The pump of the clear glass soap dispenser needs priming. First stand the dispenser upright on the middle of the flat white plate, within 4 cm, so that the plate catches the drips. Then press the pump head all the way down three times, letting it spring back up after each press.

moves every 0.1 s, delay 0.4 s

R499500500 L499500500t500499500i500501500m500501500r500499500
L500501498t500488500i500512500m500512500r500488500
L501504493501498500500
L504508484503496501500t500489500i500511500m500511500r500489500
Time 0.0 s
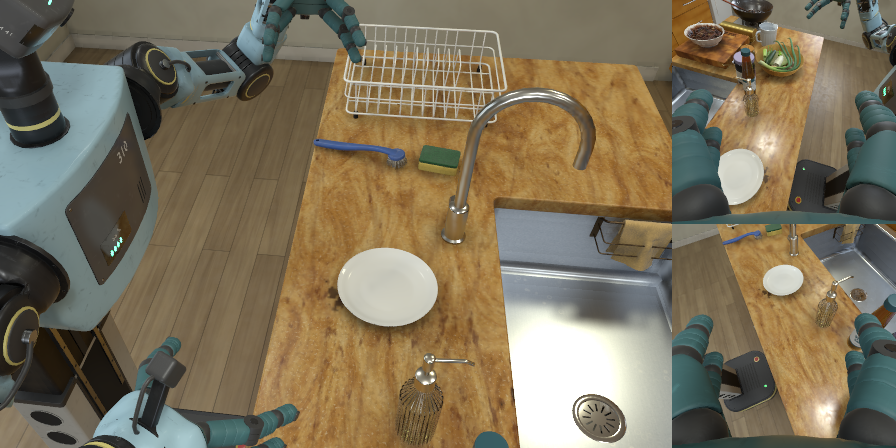C545 R474622315535558574587508452111t519434631i519566631m481566631r481434631e404647270 L492602443510538408402490485112t519566631i519434631m481434631r481566631e453649505

L508514474506494502500t500489500i500511500m500511500r500489500
R498499500 L513520462508492503500t500489500i500511500m500511500r500489500
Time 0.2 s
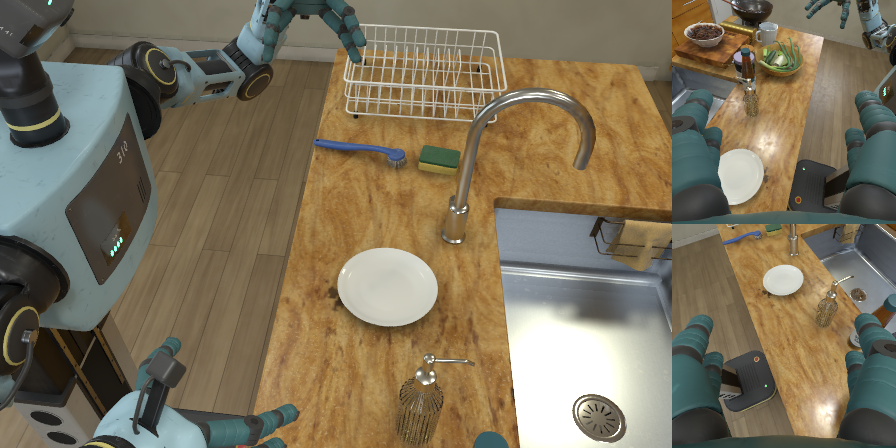C545 R474622315535558574587508452111t519434631i519566631m481566631r481434631e404647270 L492602443510538408402490485112t519565631i519434631m481434631r481566631e453649505

L517526453510490503500t500489500i500511500m500511500r500489500
L519529447511488504500t500489500i500511500m500511500r500489500
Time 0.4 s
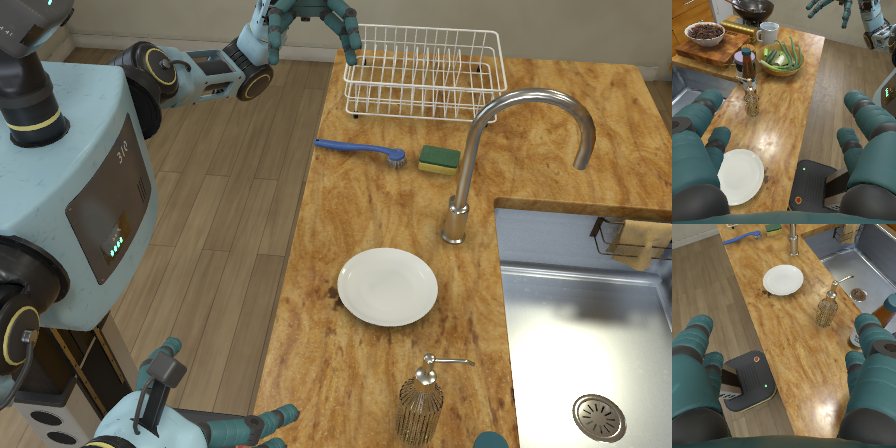C545 R474622315535558574587508452111t519434631i519566631m481566631r481434631e404647270 L492603441511539409402490484096t519555631i519444631m481444631r481556631e453649505

L520531445511487504500t500491500i500511500m500511500r500489500
L520531444511487504500t500496500i500504500m500504500r500496500e532487482
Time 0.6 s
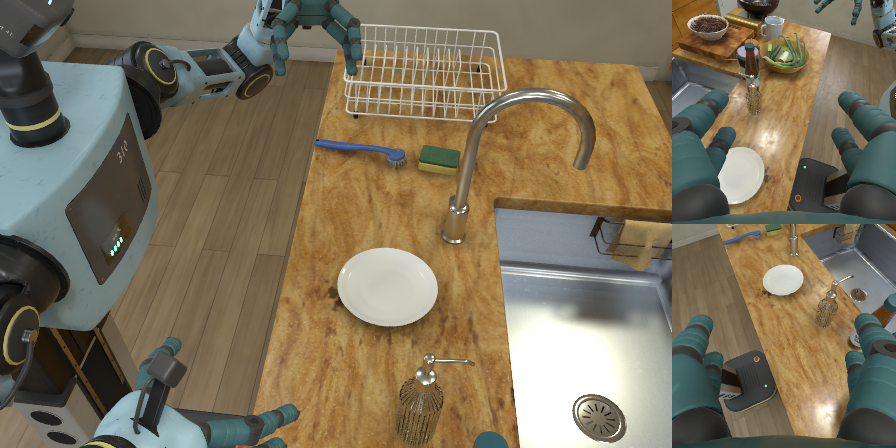C545 R474622315535558574587508452111t519434631i519566631m481566631r481434631e404647270 L494606437513543411403489480085t519550631i519449631m481449631r481551631e453648505

L520532443511487503500t500497500i500504500m500504500r500496500e539493471
L520532443511487503500t500497499i500504499m500504499r500496499
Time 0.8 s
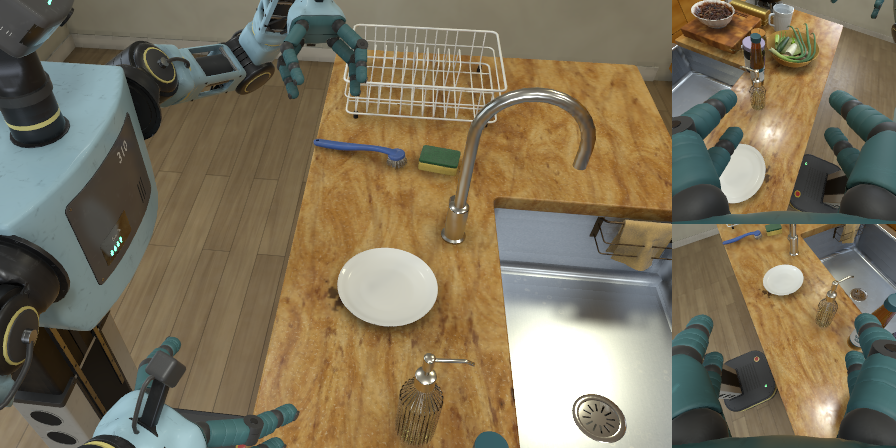C545 R474622315535558574587508452111t519434631i519566631m481566631r481434631e404647270 L498611428517549415404488474072t519543631i519455631m481455631r481545631e454646506

L519533444512487503500t500490498i500515498m500515498r500485498
L518535445512487503500t500495499i500507499m500507499r500493499
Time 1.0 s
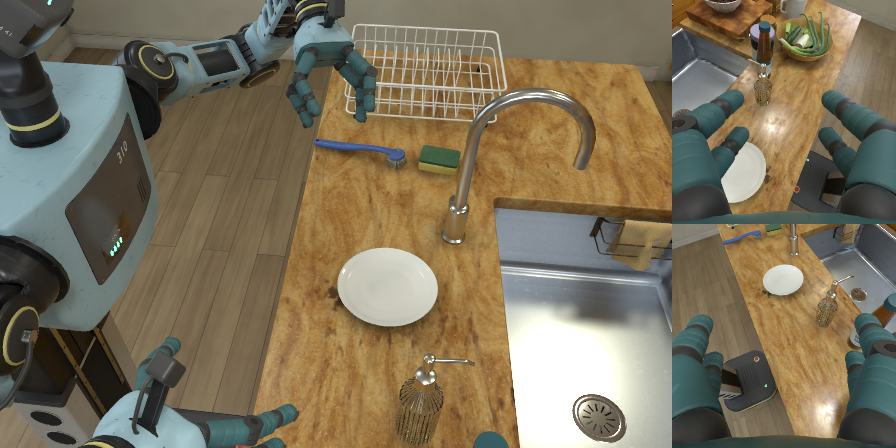C545 R474622315535558574587508452111t519434631i519566631m481566631r481434631e404647270 L502616418522556420407487466060t519537631i519461631m481461631r481539631e458642505

L518538447512487503500t500502500i500499500m500499500r500501500
L517541448512487504500t500505501
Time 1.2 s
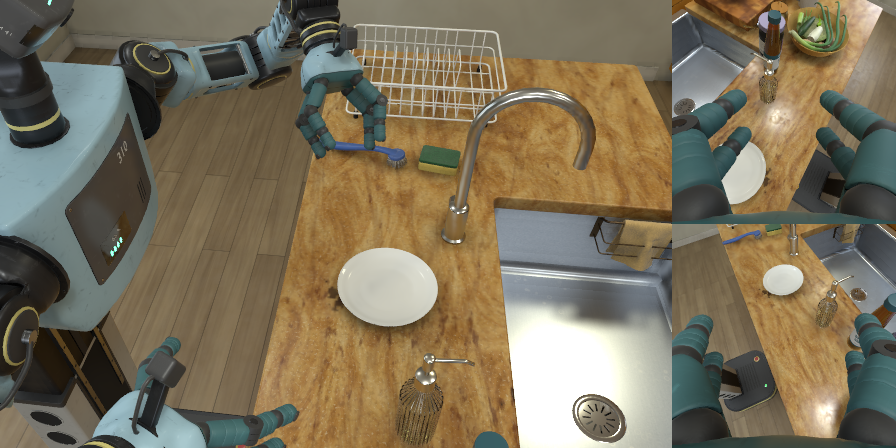C545 R474622315535558574587508452111t519434631i519566631m481566631r481434631e404647270 L506622409526562426410487458058t519536631i519462631m481462631r481538631e464641501

L517543450512487504500
L516545452512487503500
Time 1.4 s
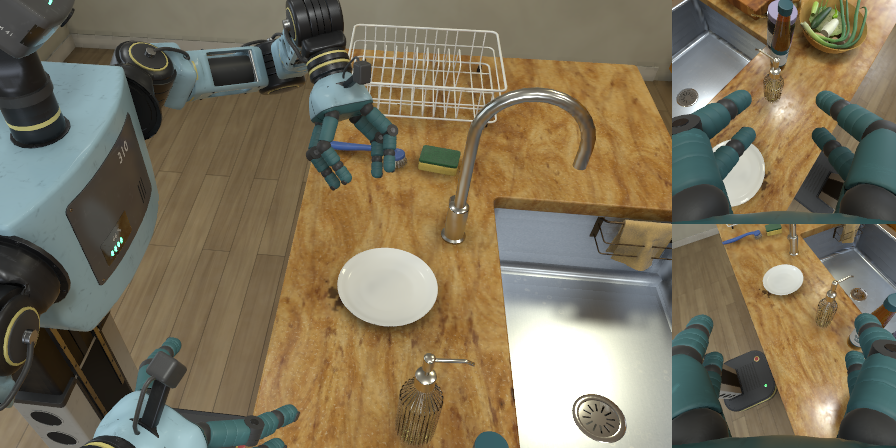C545 R474622315535558574587508452111t519434631i519566631m481566631r481434631e404647270 L509628399529568432414488451046t519531630i519469631m481469631r481531631e472640494

L516548455512487503500
L514547460511488503500
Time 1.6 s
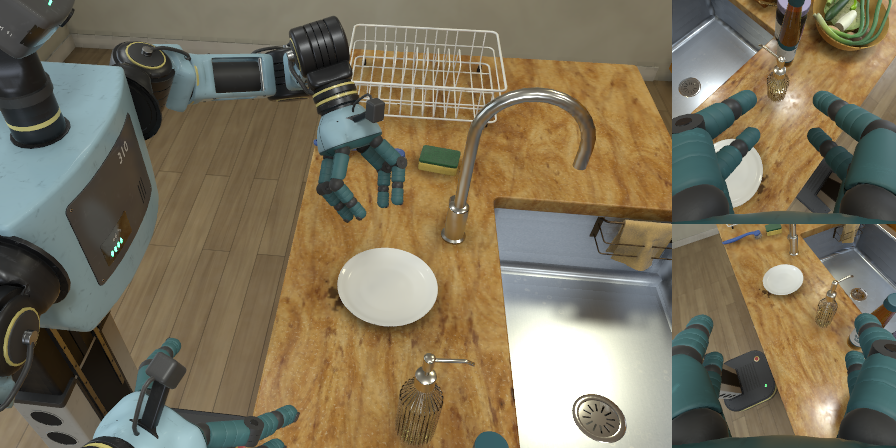C545 R474622315535558574587508452111t519434631i519566631m481566631r481434631e404647270 L513635390532573440418490444048t519532630i519469631m481469631r481531631e478639486

L512543466510489502500
L508534475507491501500
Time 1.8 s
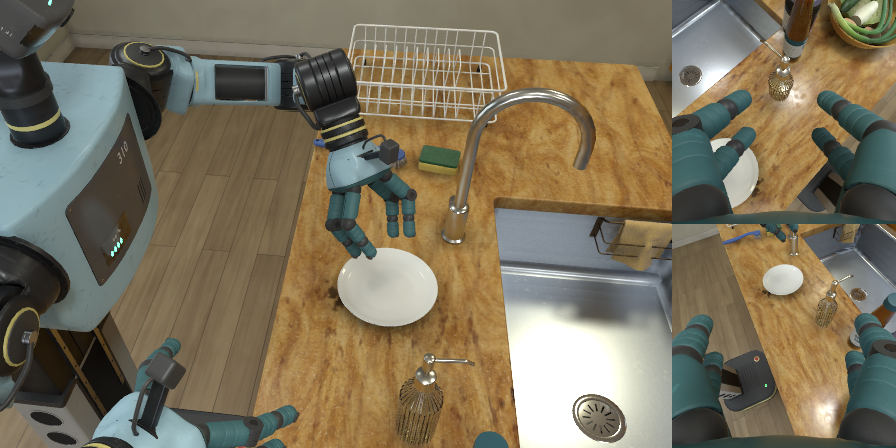C545 R474622315535558574587508452111t519434631i519566631m481566631r481434631e404647270 L516643381534579448422492438053t519535631i519466631m481466631r481534631e483639476

L505524483505494501500
L502514491
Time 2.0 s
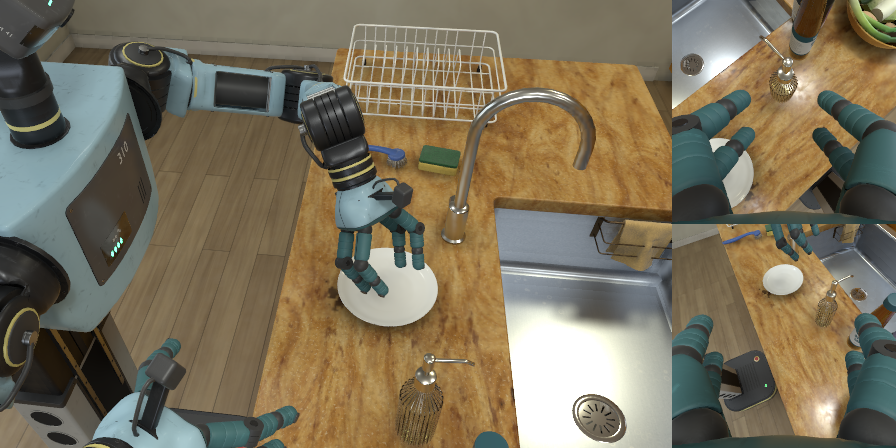C545 R474622315535558574587508452111t519434631i519566631m481566631r481434631e404647270 L519651374535583456427495432054t519535631i519465631m481465631r481535631e486639467

L500506497501498500500
hold
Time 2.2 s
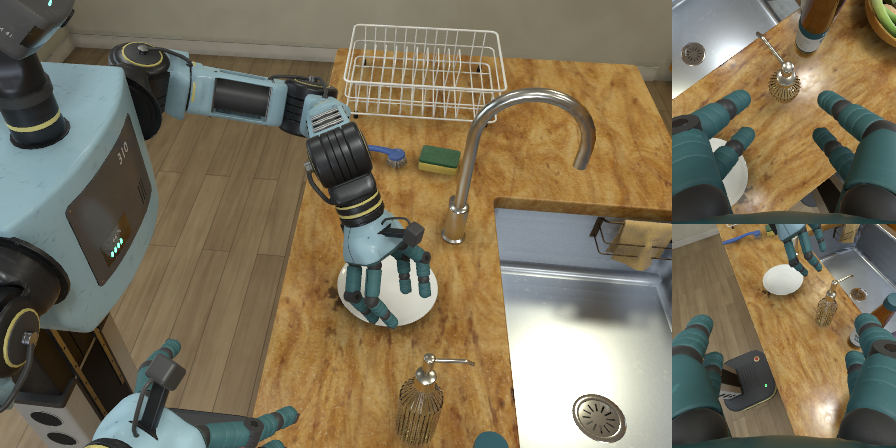C545 R474622315535558574587508452111t519434631i519566631m481566631r481434631e404647270 L522659368536586464432498427054t519535631i519465631m481465631r481535631e487640459

hold
hold
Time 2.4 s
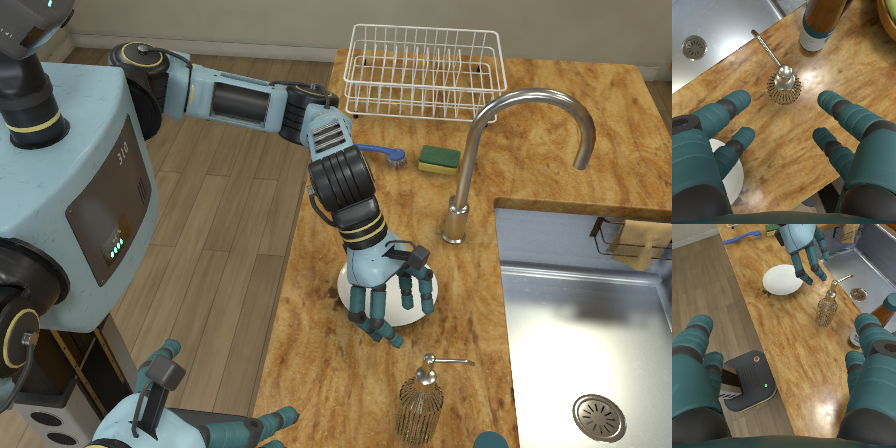C545 R474622315535558574587508452111t519434631i519566631m481566631r481434631e404647270 L523663365537587468434500425054t519535631i519465631m481465631r481535631e488640455

hold
hold
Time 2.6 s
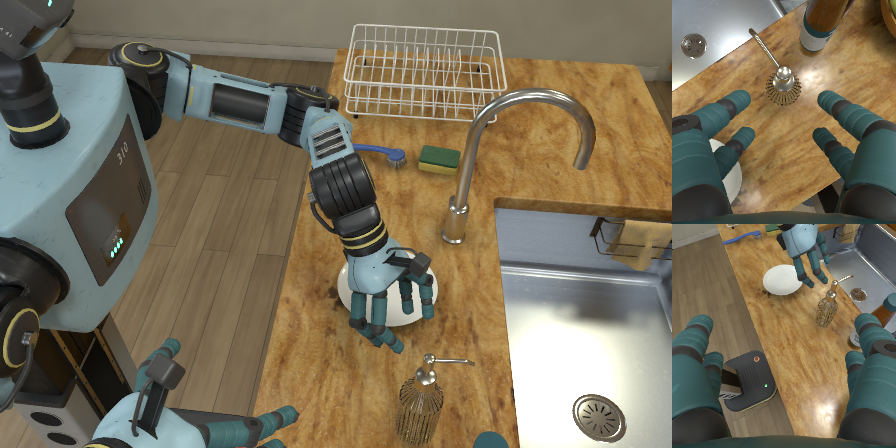C545 R474622315535558574587508452111t519434631i519566631m481566631r481434631e404647270 L523664364537587468435500424054t519535631i519465631m481465631r481535631e488640453

L499499502
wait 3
L500504501
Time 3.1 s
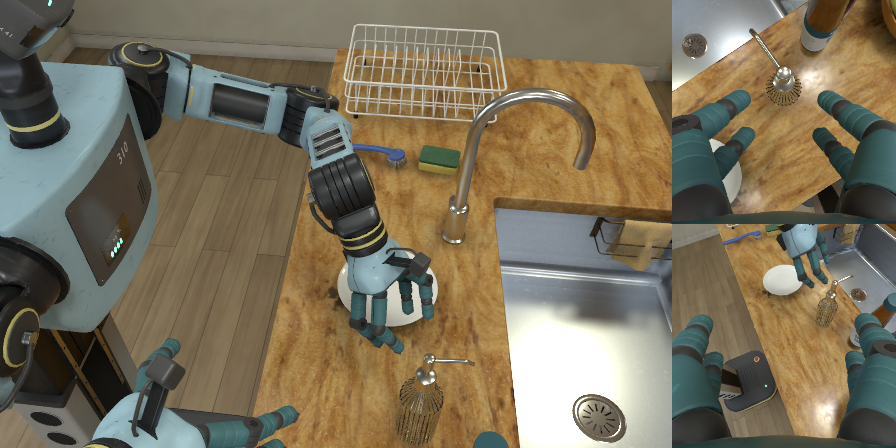C545 R474622315535558574587508452111t519434631i519566631m481566631r481434631e404647270 L523664364537587468435500424054t519535631i519465631m481465631r481535631e488640453

L502510499501500501500e498507495
L504520497501500502500
L506528495502500503500
L508534494502500502500
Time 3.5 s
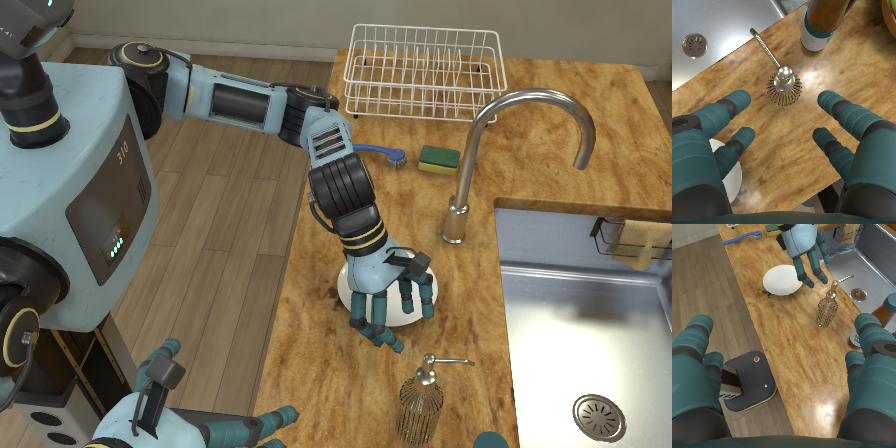C545 R474622315535558574587508452111t519434631i519566631m481566631r481434631e404647270 L523664364537587468435500424054t519535631i519465631m481465631r481535631e488640453

L508537493502500502500
L508537494
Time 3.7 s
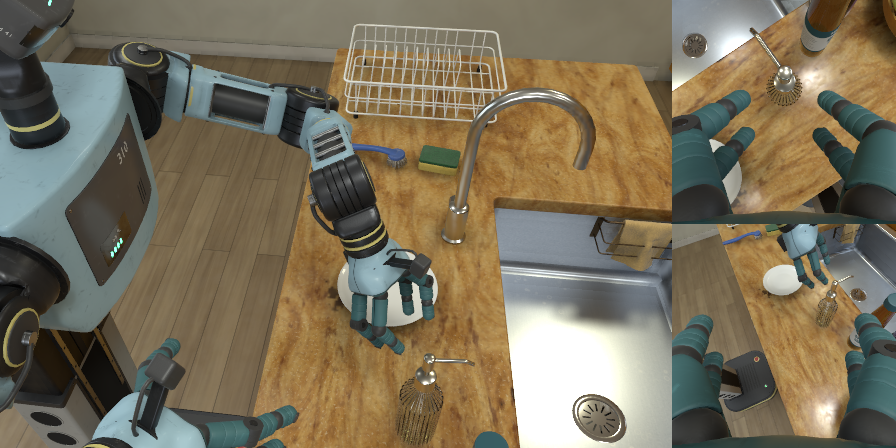C545 R474622315535558574587508452111t519434631i519566631m481566631r481434631e404647270 L523665364537587469435500424054t519535631i519465631m481465631r481535631e487641453

L507535494501500502500
L506528496
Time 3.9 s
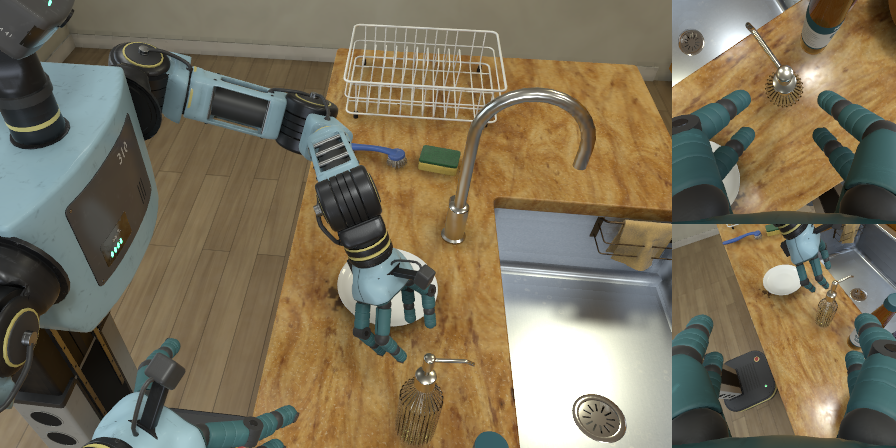C545 R474622315535558574587508452111t519434631i519566631m481566631r481434631e404647270 L524670363535588470435500424054t519535631i519465631m481465631r481535631e487643451

L504520497501500501500
L502511499
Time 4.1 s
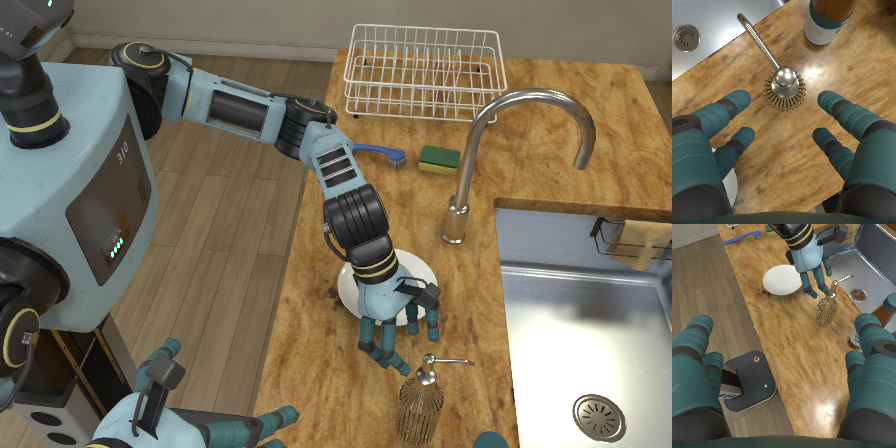C545 R474622315535558574587508452111t519434631i519566631m481566631r481434631e404647270 L526676362534589471435500424054t519535631i519465631m481465631r481535631e486644450

hold
hold
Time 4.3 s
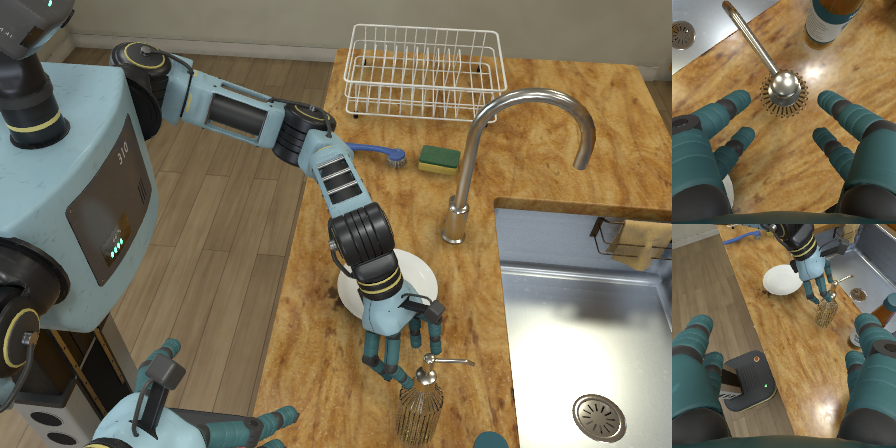C545 R474622315535558574587508452111t519434631i519566631m481566631r481434631e404647270 L527683361533590472435500424054t519535631i519465631m481465631r481535631e486646448

hold
hold
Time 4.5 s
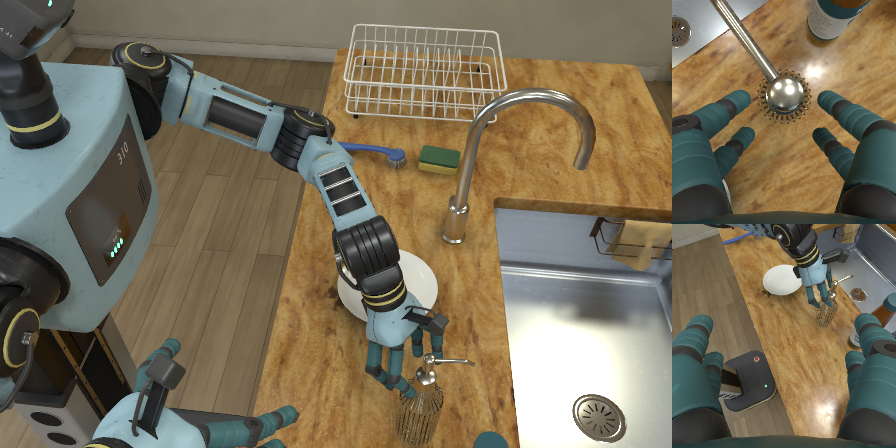C545 R474622315535558574587508452111t519434631i519566631m481566631r481434631e404647270 L528687360532591472435500424054t519535631i519465631m481465631r481535631e485647447

Lt500488500i500512500m500512500r500488500
hold
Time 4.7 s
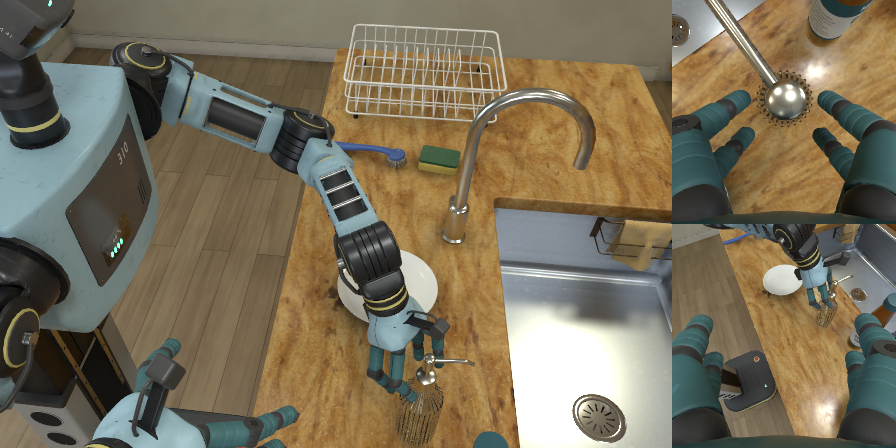C545 R474622315535558574587508452111t519434631i519566631m481566631r481434631e404647270 L529688359532591473435500424054t519535631i519465631m481465631r481535631e485647446

Lt500488500i500512500m500512500r500488500
Lt500489500i500512500m500512500r500488500
Lt500496499i500506499m500506499r500494499
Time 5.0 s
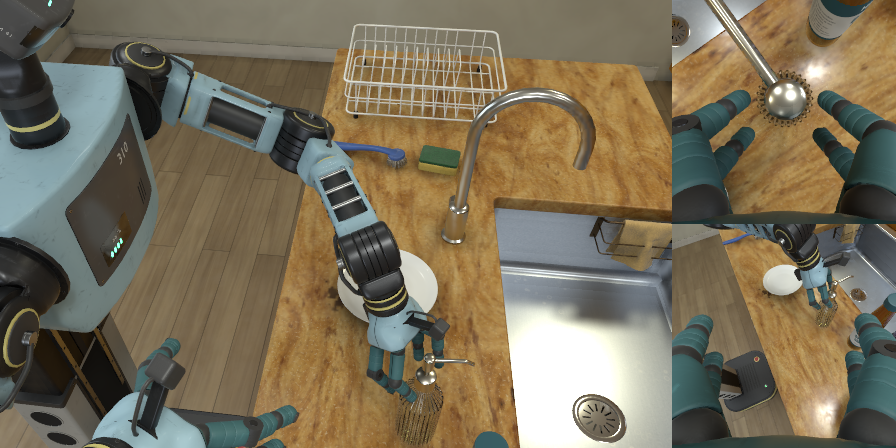C545 R474622315535558574587508452111t519434631i519566631m481566631r481434631e404647270 L529688359532591473435500424053t519535631i519465631m481465631r481535631e485647446

Lt500488496i500518494m500517494r500483494
Lt500479489i500532483m500529484r500471484
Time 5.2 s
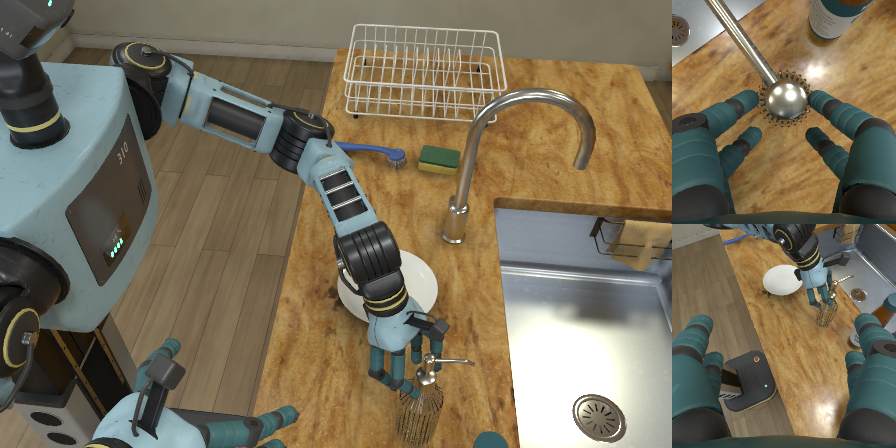C545 R474622315535558574587508452111t519434631i519566631m481566631r481434631e404647270 L529688359532591473435500424035t519525631i519474631m481474631r481526631e485647446

Lt500472486i500540476m500535478r500465478
L499496501t500474487m500524484r500476484
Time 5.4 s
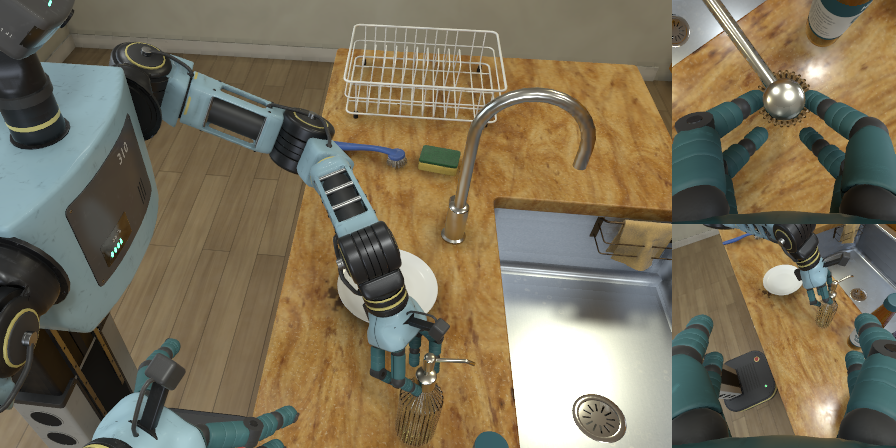C545 R474622315535558574587508452111t519434631i519566631m481566631r481434631e404647270 L529688359532591473435500424027t519521632i519478631m481479631r481521631e485647446

L498492501t500471486i500541475m500523485r500477485
L498483503
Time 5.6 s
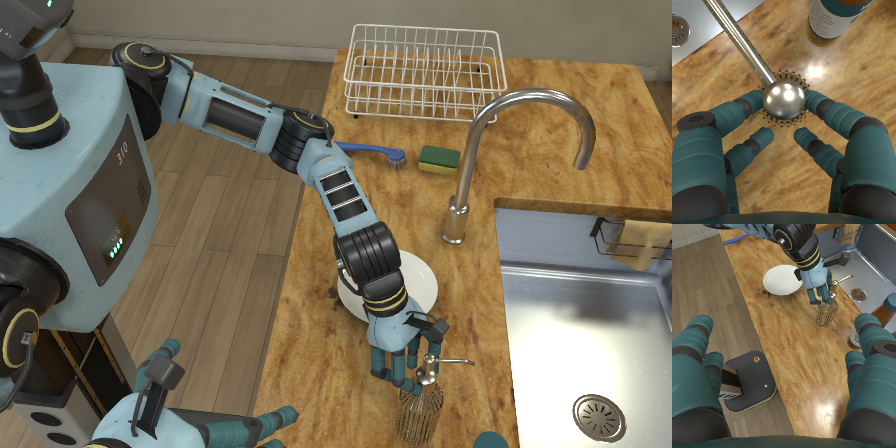C545 R474622315535558574587508452111t519434631i519566631m481566631r481434631e404647270 L529688359532591473435500424026t519521631i519479631m481486629r481514629e485647446

L498472506
L497468516499498499500
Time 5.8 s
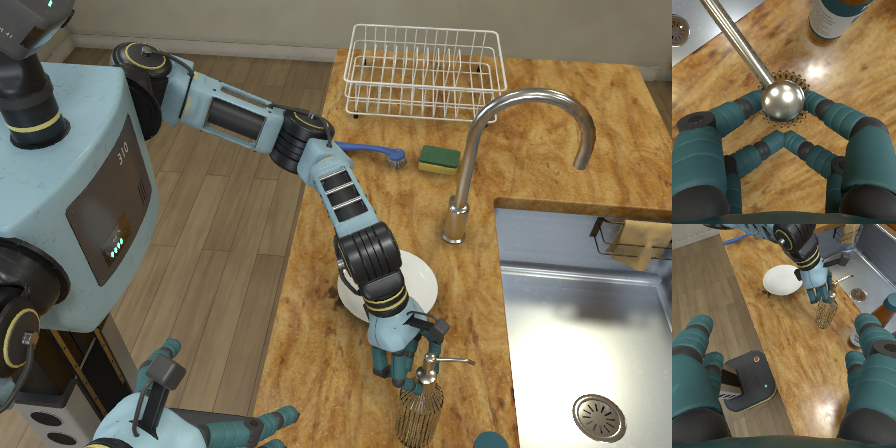C545 R474622315535558574587508452111t519434631i519566631m481566631r481434631e404647270 L529688359532591473435500424024t519520630i519480631m481495625r481505625e485647446

L495471532499495499500
L493480547499492499500e498503537
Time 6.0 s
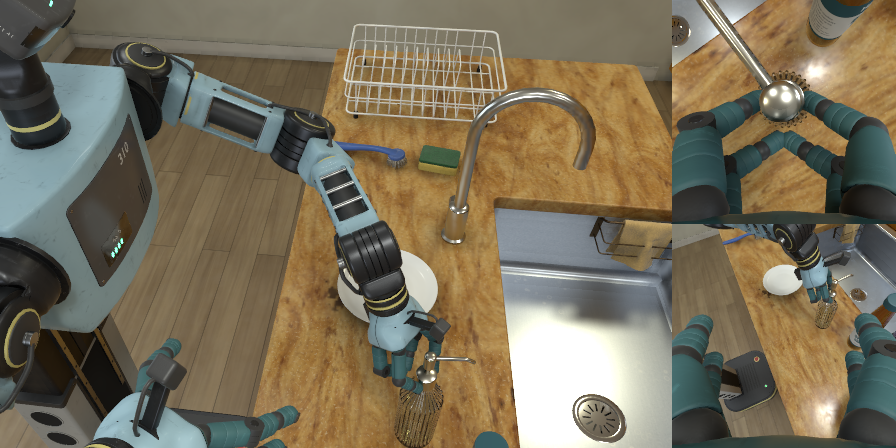C545 R474622315535558574587508452111t519434631i519566631m481566631r481434631e404647270 L529687359532591473435500424024t518519630i519479631m481495625r481505625e485647446

L492489557500491500500e494506545
L492495561500490500500
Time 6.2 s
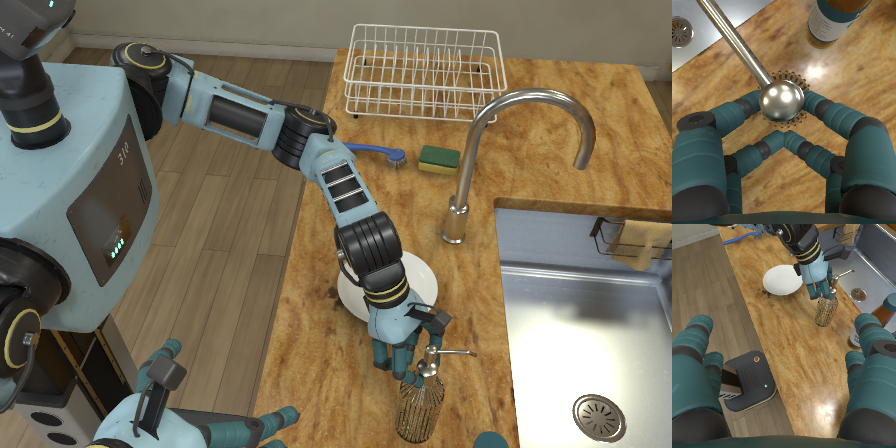C545 R474622315535558574587508452111t519434631i519566631m481566631r481434631e404647270 L529683360532591473435500424024t518519630i519479631m481495625r481505625e486646447

L492498562500490500500
L492499562501489500500
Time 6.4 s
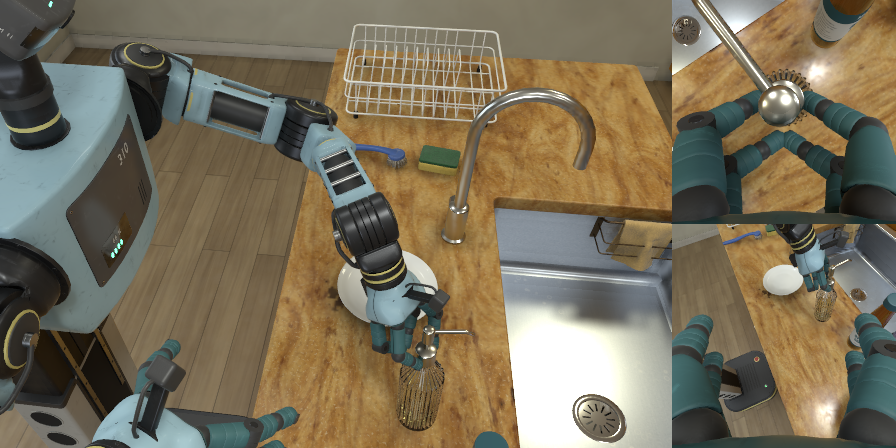C545 R474622315535557574587508452111t519434631i519566631m481566631r481434631e404647270 L528678366534590473438500422024t518519630i519479631m481495625r481505625e486644451

L492499562501489500500
L492499562501490501500
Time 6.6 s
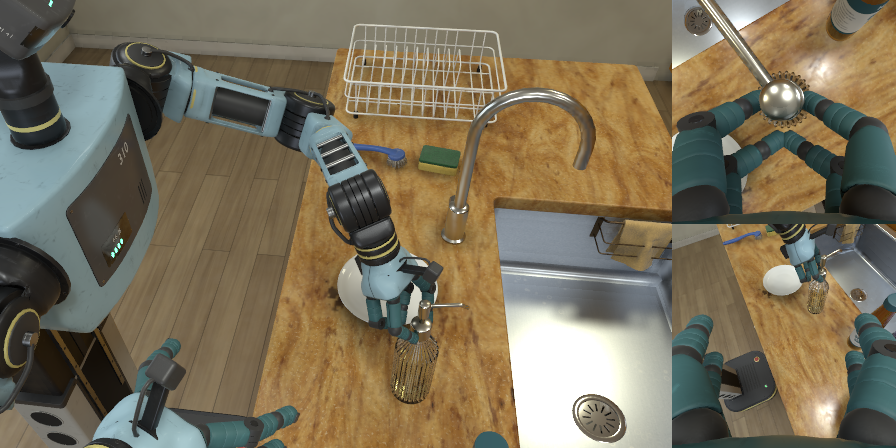C545 R474622315535557574587508452111t519434631i519566631m481566631r481434631e404647270 L527677376535590475442500418024t518519630i519479631m481495625r481505625e485646459

L492499562500490501500
L491500562500490501500
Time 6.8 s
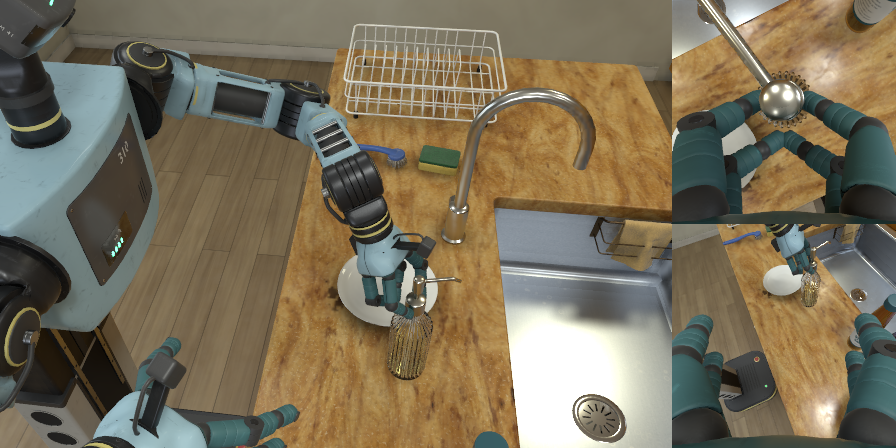C545 R474622315535558574587508452111t519434631i519566631m481566631r481434631e404647270 L526677386537590477447500415024t518519630i519479631m481495625r481505625e483646467

L492502561500489500500
L492504557501490500500
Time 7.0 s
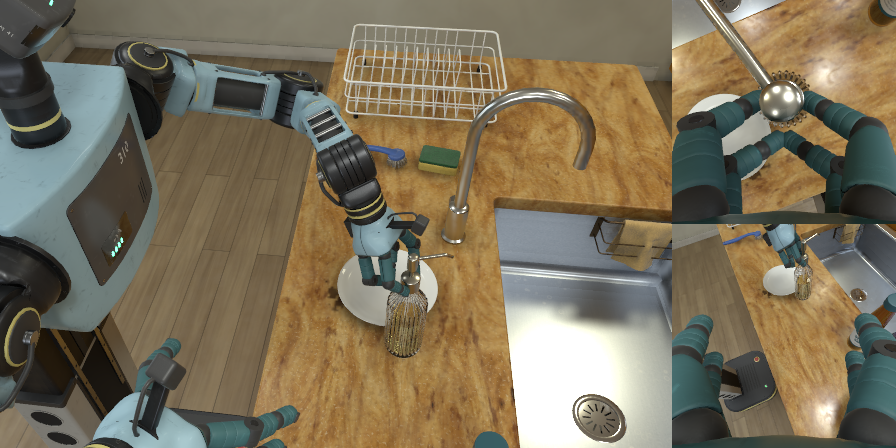C545 R474622315535557574587508452111t519434631i519566631m481566631r481434631e404647270 L525677397538590480453500412024t518519630i519479631m481495625r481505625e480646476

L493507550501491500500t500472487i500542474
L494507539501493500500
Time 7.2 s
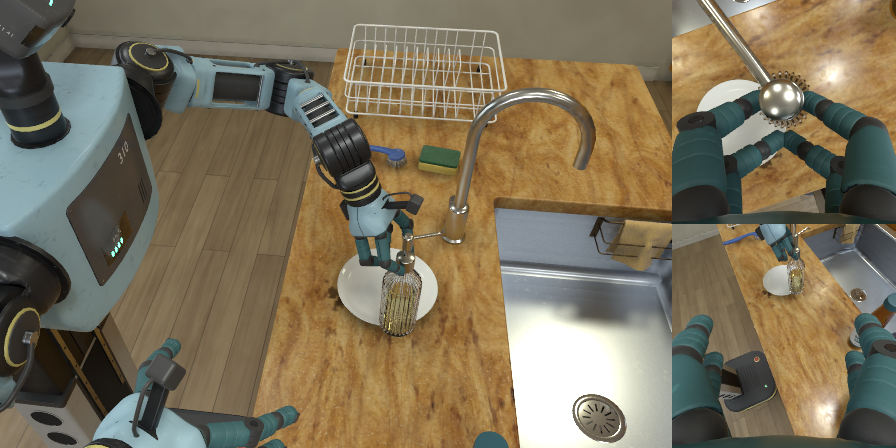C545 R474622315535557574587508452111t519434631i519566631m481566631r481434631e404647270 L523677407539590481458500409024t518519630i519479631m481495625r481505625e476646485

L496506527500495500500
L497503517
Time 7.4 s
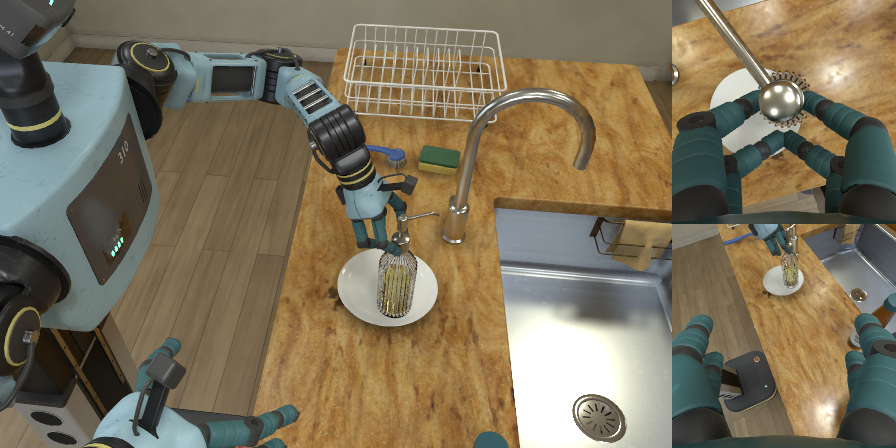C545 R474622315535557574587508452111t519434631i519566631m481566631r481434631e404647270 L522677417540590484463499407024t518519630i519479631m481495625r481505625e471644493

hold
hold
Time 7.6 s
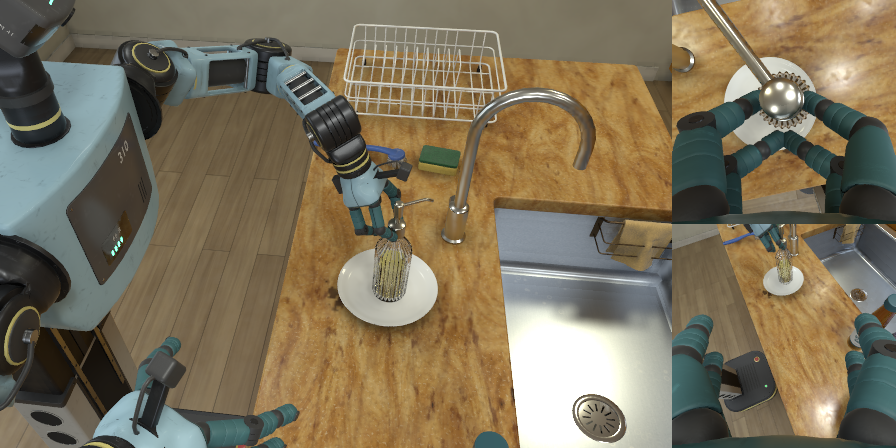C545 R474622315535558574587508452111t519434631i519566631m481566631r481434631e404647270 L521679426541590486468500405024t518519630i519479631m481495625r481505625e465643499

hold
hold
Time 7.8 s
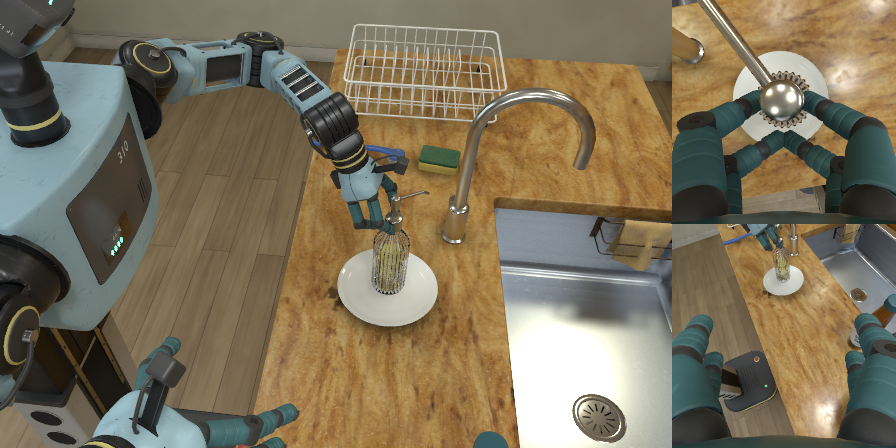C545 R474622315535558574587508452111t519434631i519566631m481566631r481434631e404647270 L521680430541590487471500404024t518519630i519479631m481495625r481505625e462641503

L498502500
L498506500
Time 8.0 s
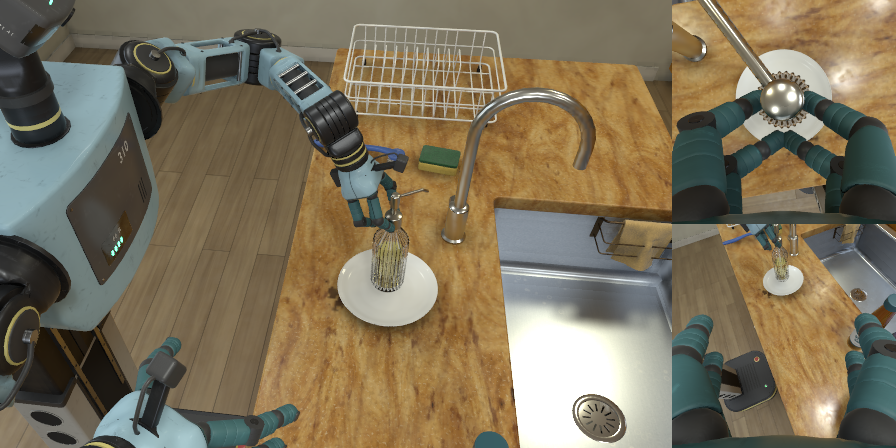C545 R474622315535558574587508452111t519434631i519566631m481566631r481434631e404647270 L521680431541590487471500404024t518519630i519479631m481495625r481505625e460641504

L498511501
L498514501
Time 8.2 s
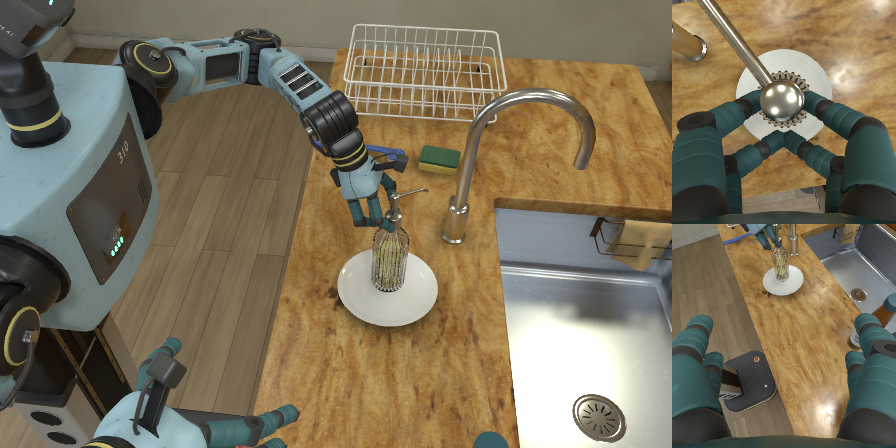C545 R474622315535558574587508452111t519434631i519566631m481566631r481434631e404647270 L521680431541590488471500404024t518519630i519479631m481495625r481505625e460641504

L498513501
L498510500
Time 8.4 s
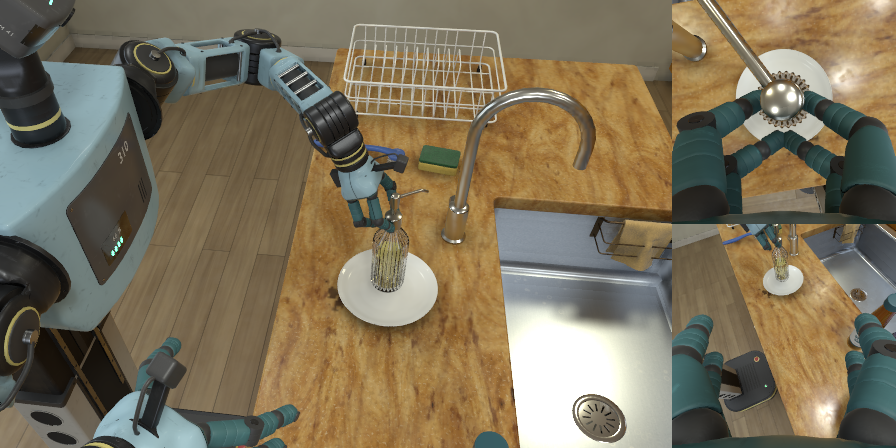C545 R474622315535558574587508452111t519434631i519566631m481566631r481434631e404647270 L521681431541590488471500404024t518519630i519479631m481495625r481505625e460641504

L499505500
hold
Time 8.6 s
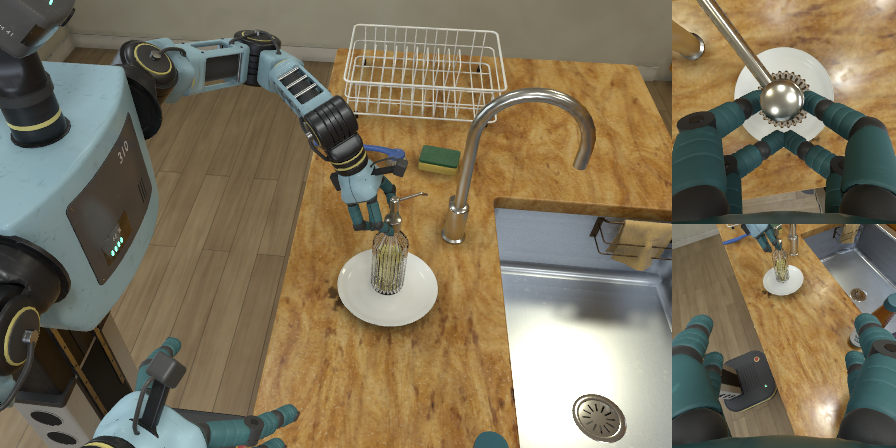C545 R474622315535558574587508452111t519434631i519566631m481566631r481434631e404647270 L521683431541591488471500404024t518519630i519479631m481495625r481505625e460641504

hold
hold
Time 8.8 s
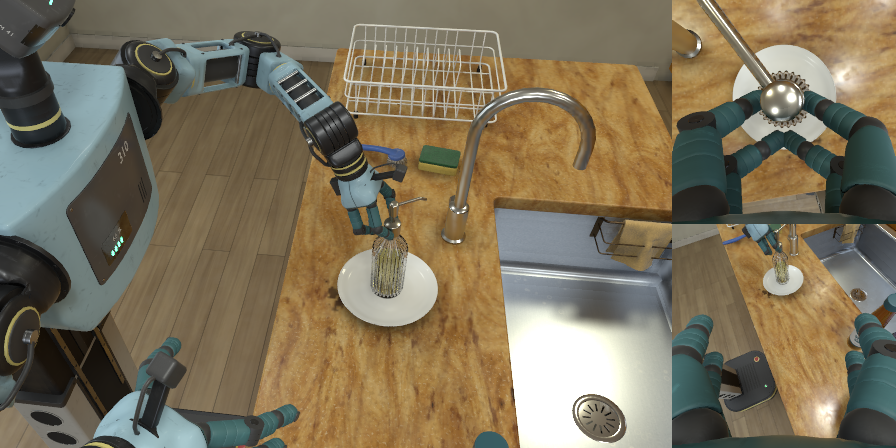C545 R474622315535558574587508452111t519434631i519566631m481566631r481434631e404647270 L520686431541591488471500404024t518519630i519479631m481495625r481505625e459642504

hold
Lt500485495i500524490m500512493r500488493
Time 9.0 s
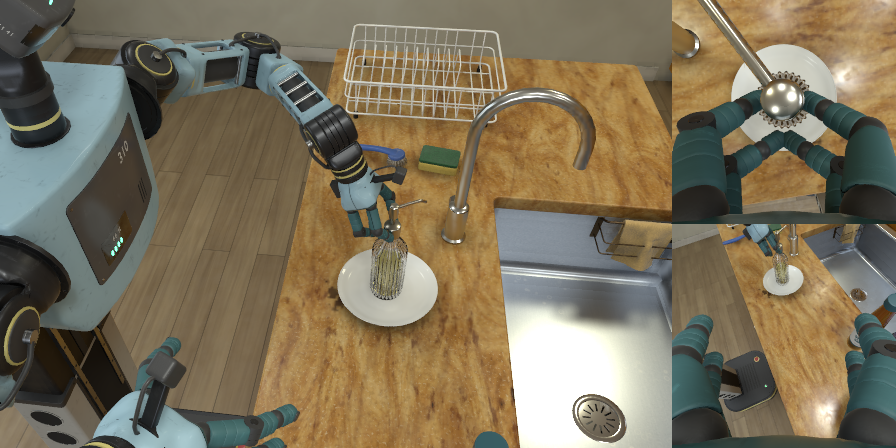C545 R474622315535558574587508452111t519434631i519566631m481566631r481434631e404647270 L521687431541590488471500404024t518519630i519480631m481495625r481505625e459643504

Lt499500500i500499500m500501500r500501500
L499499501t500502500i500498500m500498500r500502500
L499498501t500504500i500496500m500496500r500504500
